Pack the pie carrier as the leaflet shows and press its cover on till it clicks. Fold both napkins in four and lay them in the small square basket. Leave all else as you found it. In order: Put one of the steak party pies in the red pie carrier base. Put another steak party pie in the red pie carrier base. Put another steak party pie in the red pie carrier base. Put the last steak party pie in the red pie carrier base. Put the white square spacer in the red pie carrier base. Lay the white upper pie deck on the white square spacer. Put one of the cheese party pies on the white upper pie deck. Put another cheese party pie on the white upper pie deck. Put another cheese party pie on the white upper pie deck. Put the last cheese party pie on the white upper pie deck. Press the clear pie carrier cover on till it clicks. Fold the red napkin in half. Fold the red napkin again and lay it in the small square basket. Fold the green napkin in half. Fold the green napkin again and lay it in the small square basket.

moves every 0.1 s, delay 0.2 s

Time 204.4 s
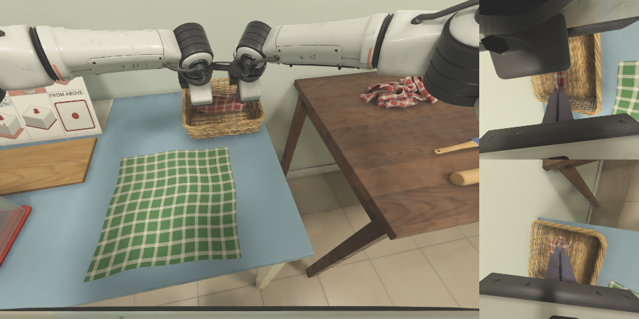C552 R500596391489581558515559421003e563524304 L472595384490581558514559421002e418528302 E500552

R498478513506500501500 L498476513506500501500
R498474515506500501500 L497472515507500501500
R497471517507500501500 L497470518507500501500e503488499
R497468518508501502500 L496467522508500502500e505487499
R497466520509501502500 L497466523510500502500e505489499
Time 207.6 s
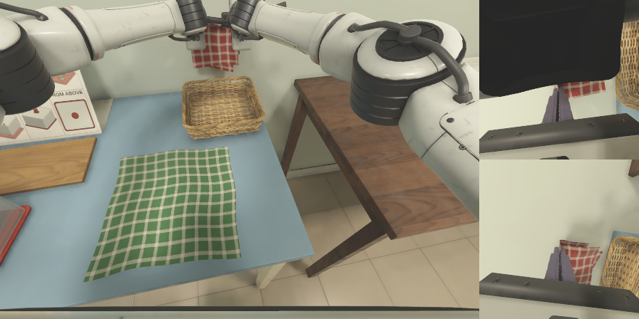C552 R495558430486534593505594466003e542530303 L466557429487534593505594466002e433527304 E500552

R499514503 L499515503502499501500
R500515503502500500500 L499516503502499501500e501520500
R500515502502501500500e497507499 L499516502502500500500e499523500
R499516501 L499517501e499520500
R500517500 L500517499e500518500
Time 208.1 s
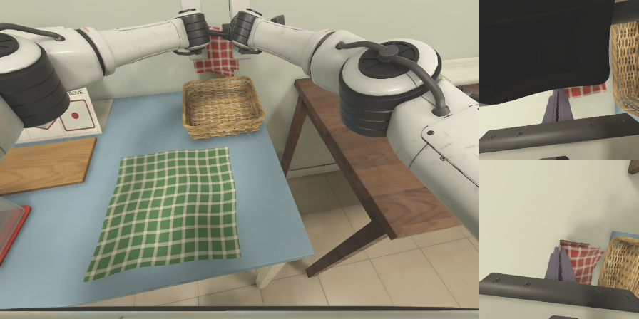C552 R495564431486532594505595469003e540534302 L466564430486532594505595468002e434533305 E500552

R500518498500500500500e503510501 L500518497e499518498
R501515493498499500500 L500515491498500500500e492510499
R501512489496499500500 L501511485495499500500e489502499
R502508483493499499500 L502507479493499499500
R503508477491499498500e529486506 L502507475491499498500
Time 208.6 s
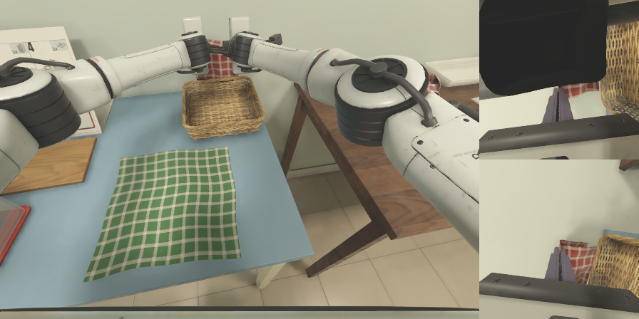C552 R495573429486533593505595468003e541538302 L466573427487533593505594467002e432541304 E500552

R502509475490499498500e527488503 L502509473490499498500
R502511475489499498500e520489502 L502510474490499499500
R502515476488499498500 L502513475489499499500
R502517477487499498500 L502514475488498498500
R502519479488499498500 L502517477488498498500
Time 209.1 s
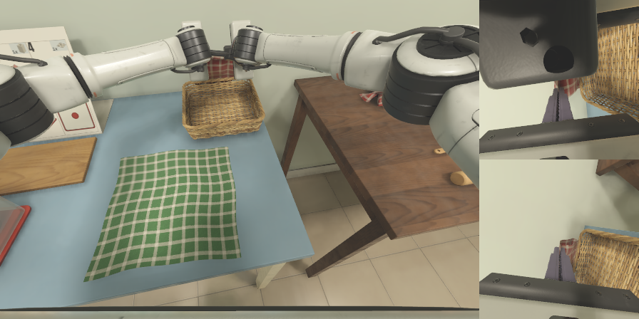C552 R496578417486548586508587452003e554531304 L467578414486549586508587452002e424540303 E500552

R503520482489499498500 L503518479489499498500
R503521484489499498500 L503520481490500498500
R503522486490500498500 L503522483490500498500
R502522489491500498500 L502522486491500498500
R502521491492500499500 L502521488492500499500
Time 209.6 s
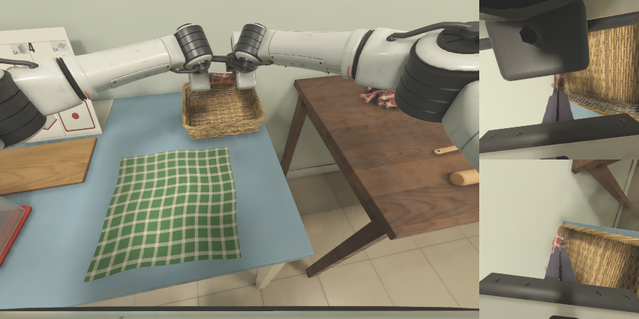C552 R497589407486566574512575435003e558530305 L469588402487565574511576436002e421540303 E500552

R501518493493500499500 L501519490493500499500
R501517494494501499500 L501517492493500499500
R501515495495501499500 L501515494494500499500
R501511497496500499500 L501512495496499499500
R501506498 L501507496
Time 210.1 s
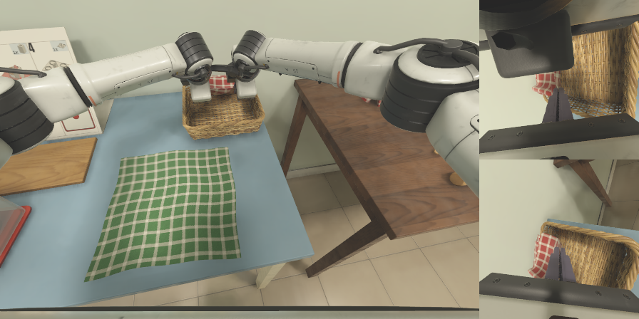C552 R498600402488576564513565425003e556534305 L470598397489576564513565426002e421543302 E500552

L501502498499500500500
hold
R500500500
hold
L500500500
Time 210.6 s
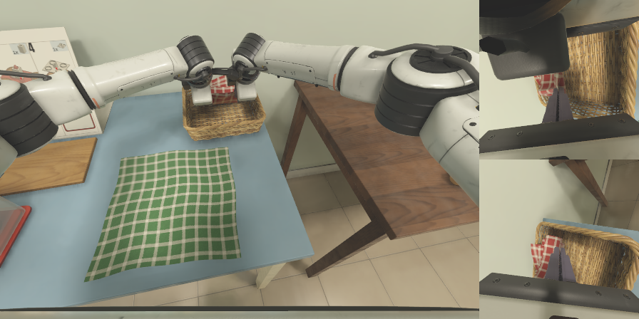C552 R498602402489577562514563424003e555536305 L470601395489577562514563424002e422545302 E500552

hold
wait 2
R500504496497500499500 L500504497497500499500
R501508492494500499500 L501507493495500499500
R502510490493500499500 L502510490493500499500
R503512489493500499500 L503512488492500499500
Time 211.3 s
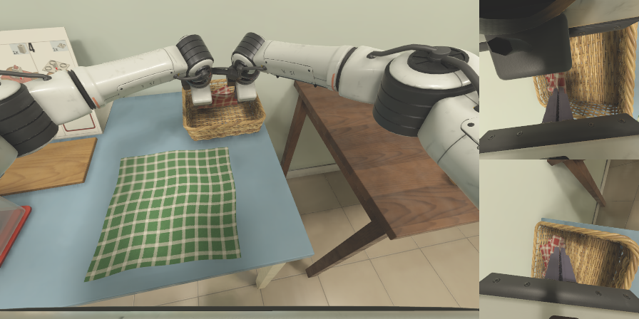C552 R498603401489579560514561422003e554536305 L470602395489579560514561422002e422545302 E500552

R503513487491500498500 L502513487491500499500
R503513485490500498500 L502513485490500498500
R503511483491500498500 L502511484490500498500
R503510483491500498500 L503510484491500498500
R504508484491500498500 L503508485492500499500
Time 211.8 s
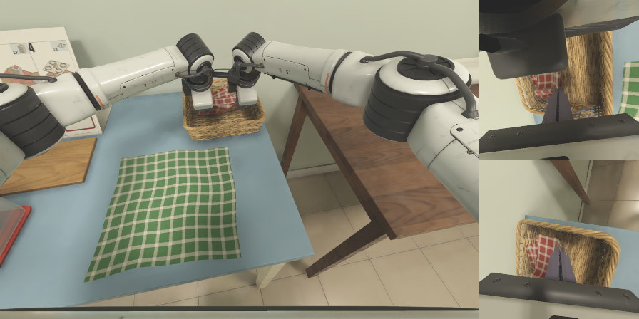C552 R499610394491588547516548413003e552538304 L471608387492588547516547413002e424546303 E500552

R503507485492500498500 L503507485492500499500
R503506486493500498500 L503505486492500499500
R502505488493500499500 L502504488493500499500
R502504490495500499500 L501504491495500499500
R501504492496500499500 L501503493496500499500
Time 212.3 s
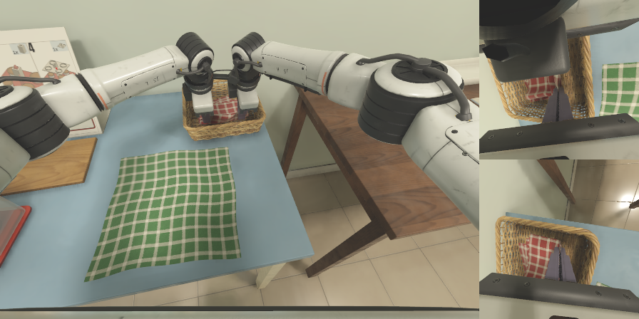C552 R501614385494594533517534408003e551539304 L473612379494594533516534407002e425547303 E500552

hold
L500501499
R500502499
hold
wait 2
R501501500499500500523 L500500500500500500524
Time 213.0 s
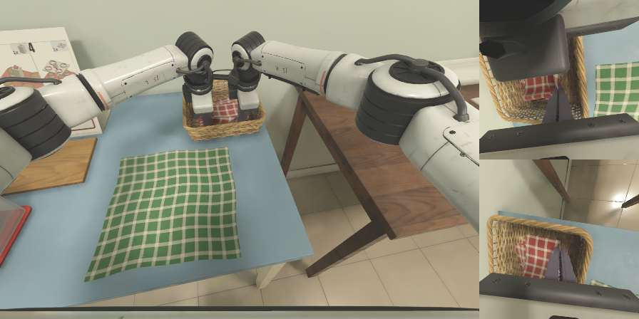C552 R501614383495595529517530406003e550539304 L473613377495596529517529406002e425547303 E500552

R501500499 L500499500
R500500499 L500498500
R500499500 L500497500
R500498500
R500497500 L500498500
R500496499 L500496499
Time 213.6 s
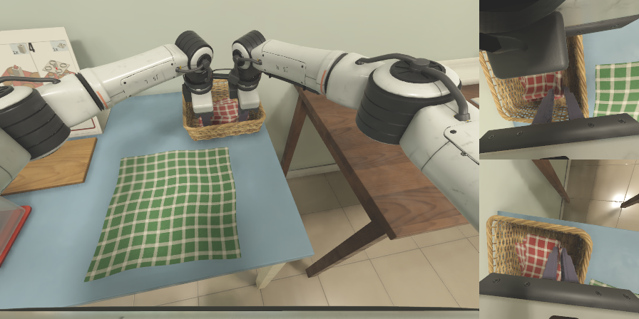C552 R501614383495596528517529406020e550539304 L473612377495596529517529406026e425547303 E500552

R500495499 L501494498
R501492498 L501492498
R501489497 L501489497
R501486496 L501487496
R500485496 L501486496e496490500
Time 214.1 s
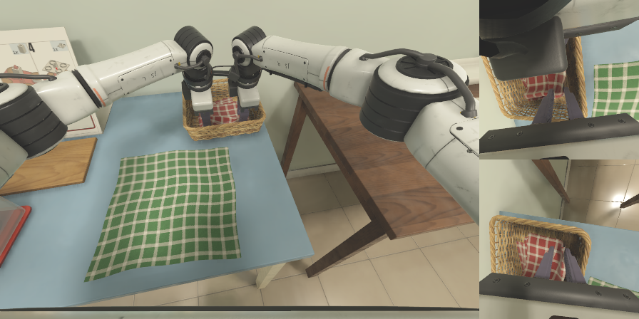C552 R501612382495596529517529406026e551538304 L473610376495596529517529406026e424546303 E500552

R500485497 L500485497
R501485496 L500484497
R501484496 L500484497499500500500
R501483496499500500500 L501482496
R501480497 L501480496498500500500
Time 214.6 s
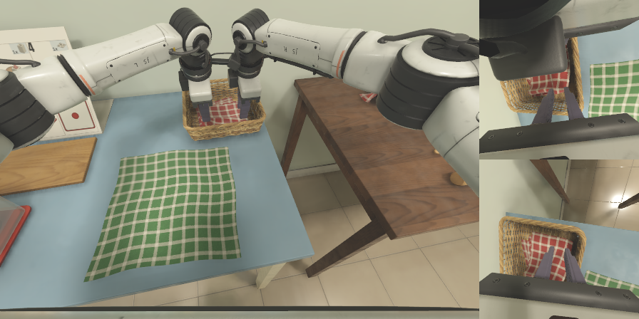C552 R502603380495596529517529406026e555533305 L474602374495596529517530406026e423541303 E500552

R500478497498500500500 L500478496
R501480496 L501480497499500500500
R501482497499500499500 L501483498499500499500
R500486498 L501486498
R499490498499500500500 L500490498499500500500
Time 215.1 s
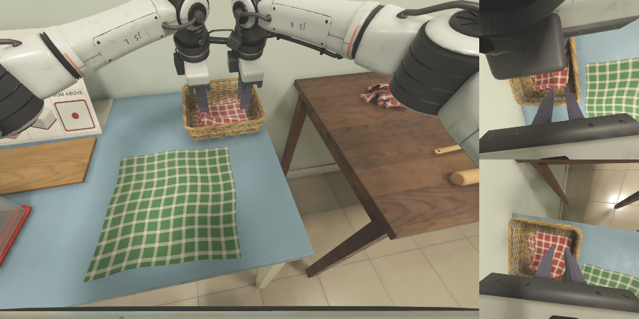C552 R502593378495596527517527405026e556527304 L474591372495596527517528405026e423536303 E500552

R500495499 L500494499
L500498500
hold
R500500500
hold
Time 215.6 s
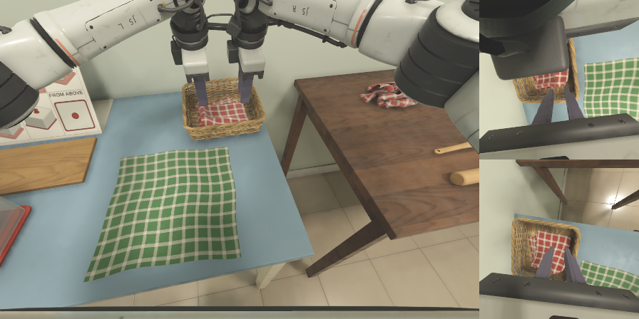C552 R502588377495597526517526405026e555525304 L474586372496597526517526405026e423533303 E500552

hold
R501500500
R503500501500501500500 L499500500500499500500 B499500503
R504500502 L497500499 B498500506
R504500502 L494500499500499500500 B498500509
R506500503500501500500 L493500499500499500500 B497500511
R509500504500502500500 L494500499500499500500 B496500514
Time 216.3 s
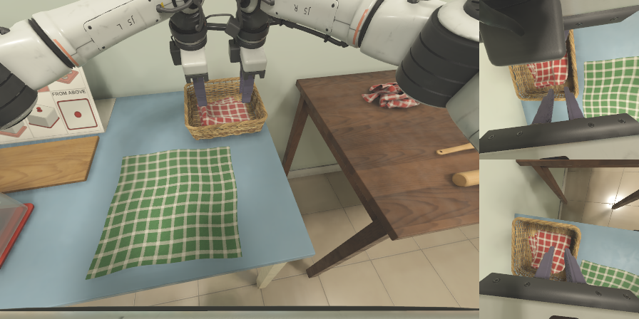C552 R503588378495597526517526405026e556525304 L473586372495597526518526405026e423533304 E500552

R512500503500502500500 L494500498500499500500 B496500516
R514500503500502500500 L494500498500499500500 B496500518
R517500505500503500500 L494500500 B495500520
R519500505500504500500 L496500500500499500500 B494500521
R521500504500504500500 L497499499 B494500522
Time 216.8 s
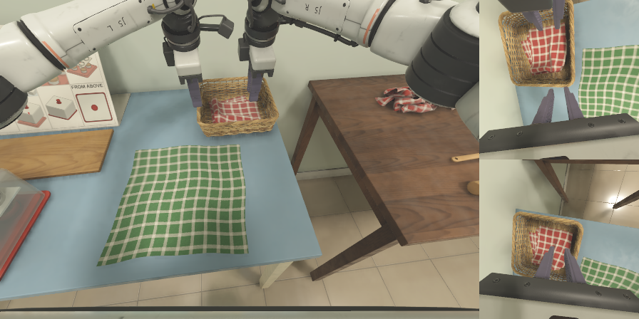C552 R510588380496597526513526404026e560525304 L470586371495596526520526406026e420534303 E500552

R523500503500504500500 L497500499 B494500522
R524500503500504500500 B494500523
R525500503500504500500 L499500500 B494500523
R525500502500504500500 B494500522
R525500502500504500500 L501500500 B495499520
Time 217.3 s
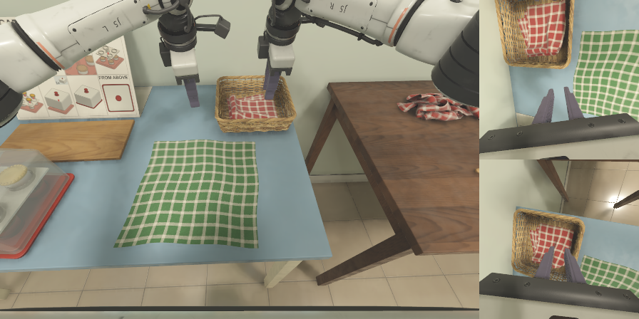C552 R522588382498597526506526404026e567525303 L468586371495596526520526406026e419534303 E500552

R525500501500504500500 L502500500 B495499519
R524500500500504500500 L503500501 B495500518
R520500499500504499500 L503500501 B496500516
R518499499500504499500e510495497 L503500500500501500500 B497500513
R518500499499503500500 L505500501 B497500511
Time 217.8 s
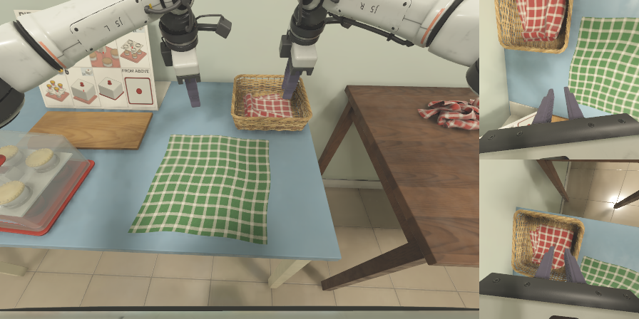C552 R535588382500596526498526404026e577524302 L469586371495596526520526406026e419534303 E500552

R516500499500503501500 L507500501500501500500 B498500508
R512501498500502500500 L507500501500501500500 B499500505
R510501498 L507500502500501500500
R508500498500501500500 L507500502500502500500
R506499498 L506500501
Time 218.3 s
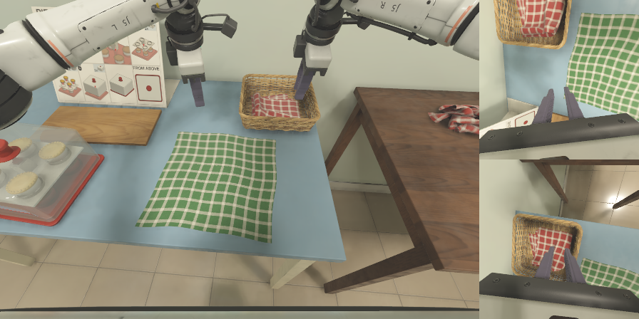C552 R543588382502597526494526404026e582523301 L472586371495597526519526405026e421534303 E500552

R504500499500501500500 L504500500
hold
hold
hold
R500501501500498499500 L500500496500503500500
R501502503501496498497 L501501492499506501503
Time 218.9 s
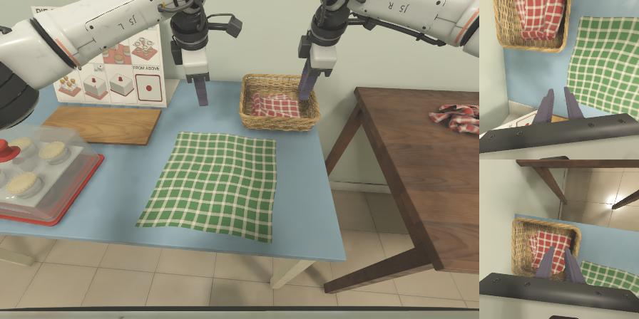C552 R546588381502597526492526404026e584523300 L474586372495596526517526405026e423533303 E500552

R501502504502494497500 L501502489498508501500
R501503504502492497500 L502502487498509501505
R501504504502491496500 L502502484498511502500
R501504505502490496496 L502502481498514502503
R501504507502488495500 L502503478497516502500
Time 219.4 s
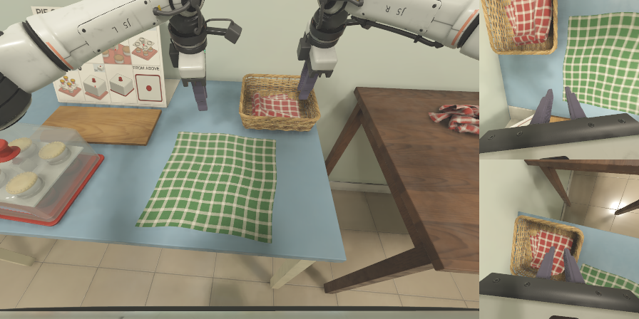C552 R546589382504596528502528404023e584523300 L475586367497597525506525403031e420534303 E500552

R502505507503487494500 L501503477497516502504
R502505508503486494500 L502503476497517502500
R502505508503486494495 L502503475496518502503
R501505508503486494500 L502503475496518503500
R501505508503485494500 L502503475497517503503
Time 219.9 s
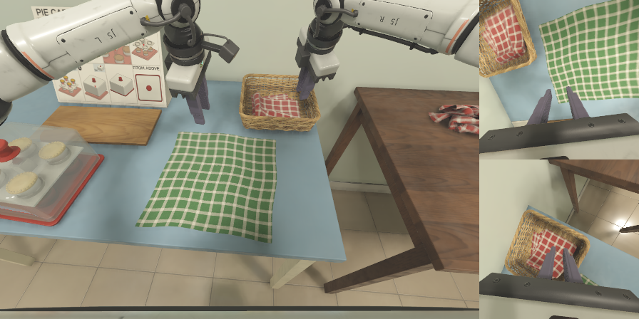C552 R547591386506594534526531409019e584525300 L476588355500598521477520405038e414535301 E500552

R502505508503485494500 L502503475497517502500
R502505508504486494496 L502503475496517502504
R501506508504486494500 L502504476496517502500
R501506508503486494500 L501505476497517502500
R502505508503486493500 L501505476497518502500
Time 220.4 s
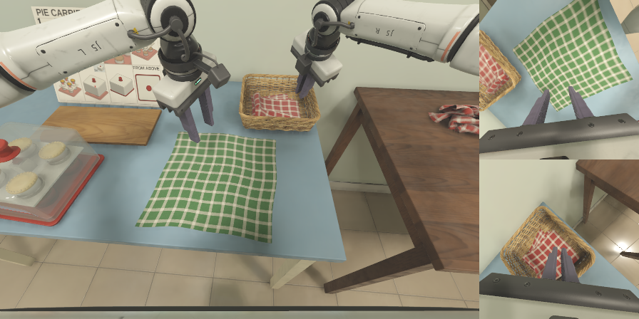C552 R548594390506591541554531422010e584526300 L477589342501599515446513417048e409536299 E500552

R501505508503486494497 L501506475497518502500
R501506508503486494500 L501507474497517502500
R502506509503486494500 L501508474497517502500
R502508510503486493500 L502509475498518501500
R502510511503487493500 L502510475498518501500
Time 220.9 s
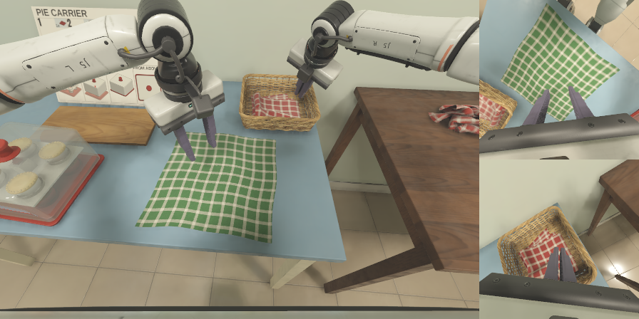C552 R548597395505588547576527441005e585528300 L477593328501600510421507439048e406538298 E500552

R502511512503488493500 L501511475497518501500
R502512513503489492500 L500511474497518501500
R502513513503489492500 L501510474498517501500
R502512513504489493500 L501510475498517501500
R503512512504490493500 L501510476498517501500
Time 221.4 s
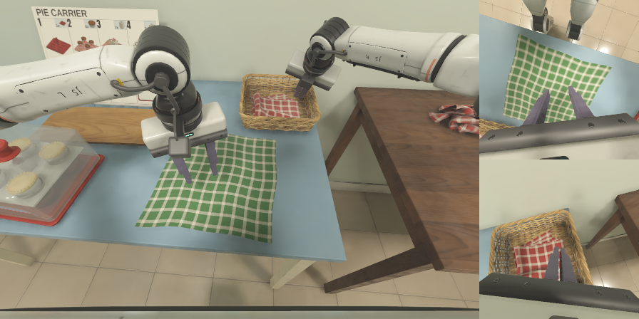C552 R550603401505585553591518462005e583532301 L478598314502600505405503469048e403541296 E500552

R502512511503490493500 L501509478498516501500
R501511510502491493500 L500508481498513501500
R502510509502492494500 L500507483498511501500
R501507508502493496500 L501506486498510501500
R501506507502495497500 L501505488499508500500
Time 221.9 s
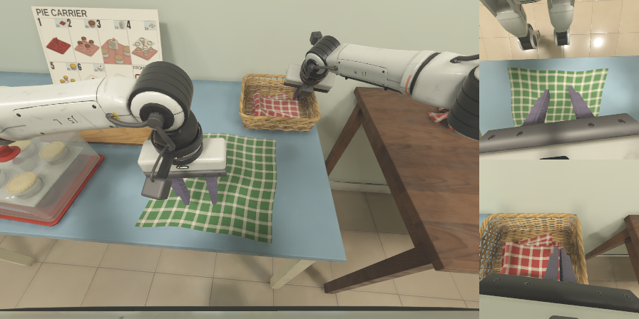C552 R551610407506581558598506482005e579537302 L478603302501600502400501499048e403544296 E500552

R501505505502496497500 L500504491499506500500
R501503504501497498500 L500502494499504500500
R500502502501498499500 L500501497
L500500499500501500500
hold
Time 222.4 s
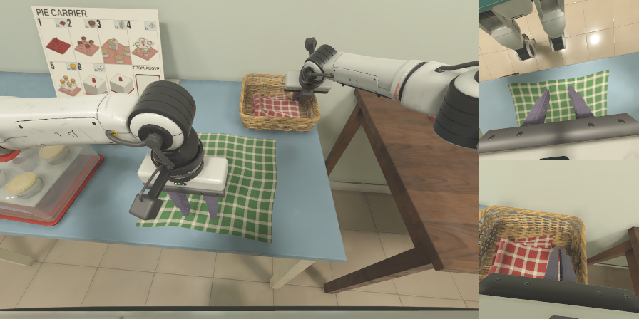C552 R551613411505579561600500491005e577540303 L478606296500600500401500513048e403545296 E500552

hold
R500502500
R500504500
R500505500
R500504500
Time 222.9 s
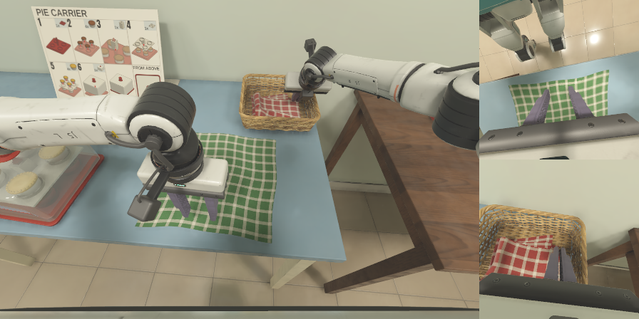C552 R551613411505579562600500492005e577541302 L478606296500600500401500514048e403545295 E500552

R500503500
R500502500
hold
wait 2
R500501501
R499501502
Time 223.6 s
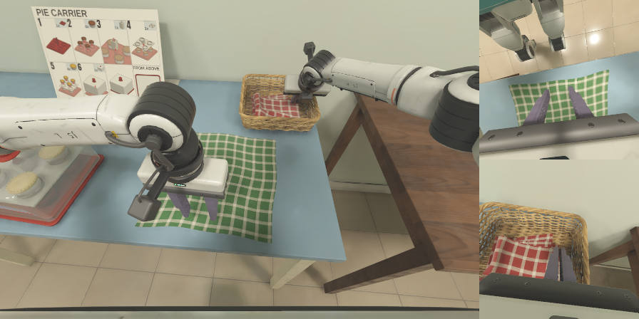C552 R551615411505578562600500492005e577542303 L478606296500600500401500514048e403545296 E500552

R499501504
R498501505
R498501506
R498501506
R499501505
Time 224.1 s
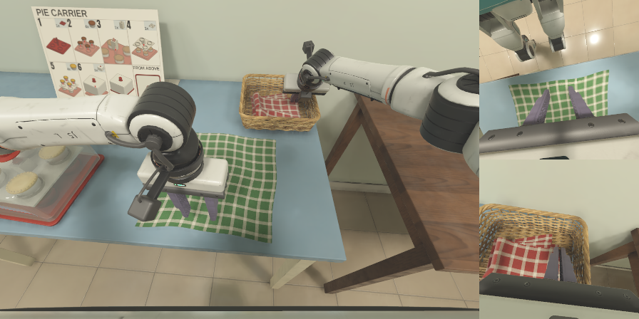C552 R551615413505579562600500492005e574543303 L478606296500600500401500514048e403545296 E500552

R499501503
hold
R500501501
hold
hold
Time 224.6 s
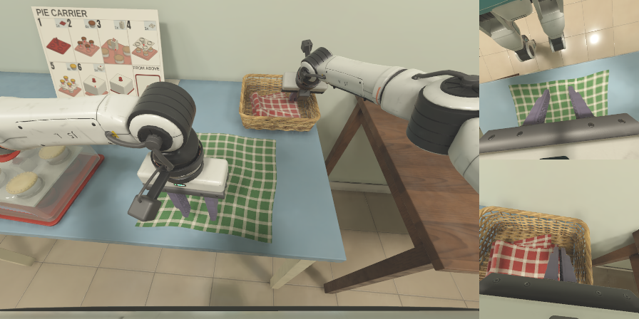C552 R550615414505579562600500492005e570544303 L478606296500600500401500514048e403545296 E500552

R500499500
R501496500500500500495
R503495500501501498500
R506495499502503497500
R508497498503504496500
R509499498503503496500
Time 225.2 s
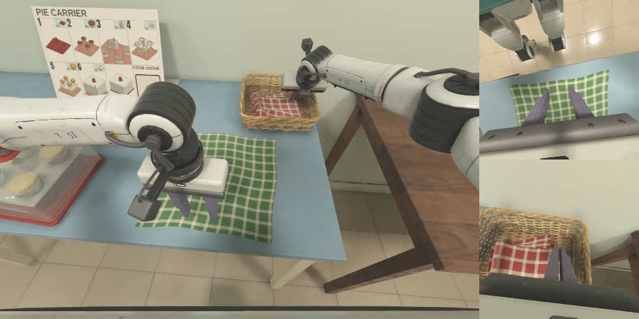C552 R551614414506578562600499491000e571543303 L478606296500600500401500514048e403545295 E500552

R507501498503503496500
R505501498502503497500
R502501499
hold
hold
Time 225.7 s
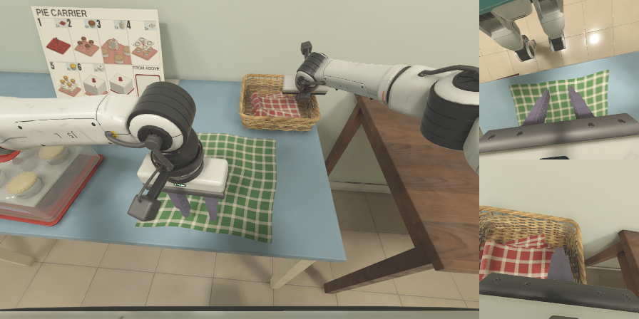C552 R554613413515574565599493485000e573541303 L478606296500600500401500514048e403545295 E500552

hold
R500502500
R499504500
R499504500
R499502500
R499501500
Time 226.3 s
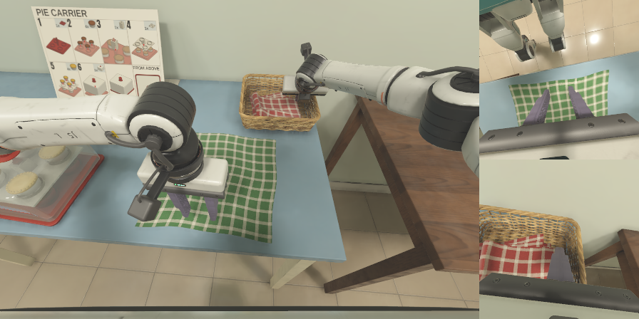C552 R554614413516574565599493485000e573542303 L478606296500600500401500514048e403545295 E500552

hold
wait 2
R500501501
R499501502
R499501504
R499501505
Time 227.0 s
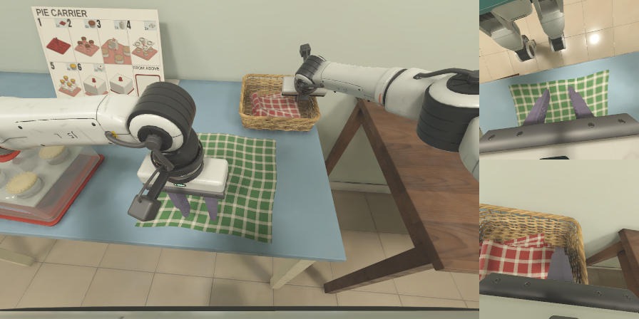C552 R554615413516574565599493485000e572542303 L478606296500600500401500514048e403545296 E500552

R499501505
R499501505
R499501505
R500501504
hold
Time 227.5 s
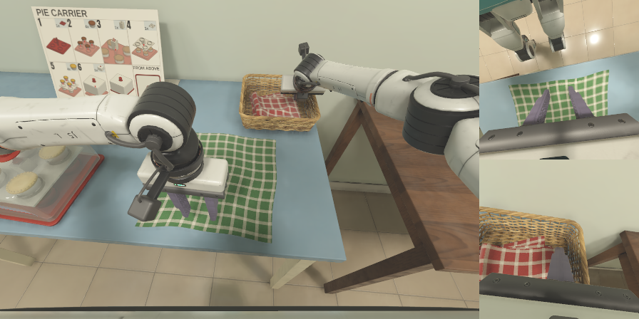C552 R554615416516574565599493485000e568544304 L478606296500600500401500514048e403545296 E500552

hold
hold
R500501502
R500501504
R499501506
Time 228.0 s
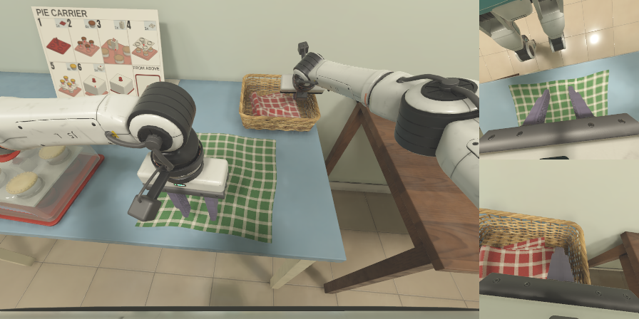C552 R553615417516574565599493485000e566545304 L478606296500600500401500514048e403545296 E500552

R498501506
R498501506501500499500
R499501505
R500501503500500500500
R500500501
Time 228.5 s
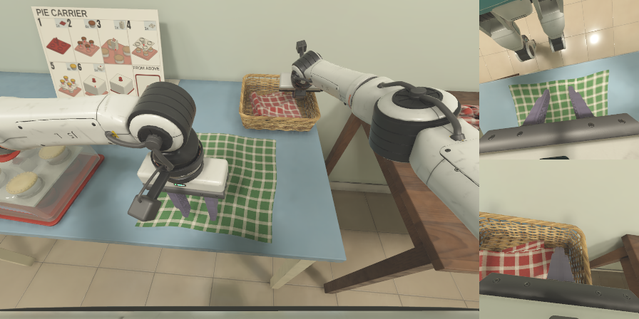C552 R553615420516574566599492485000e558548304 L478606296500600500401500514048e403545296 E500552

R499496500
R500492498
R501489495
R500488493
R499489493
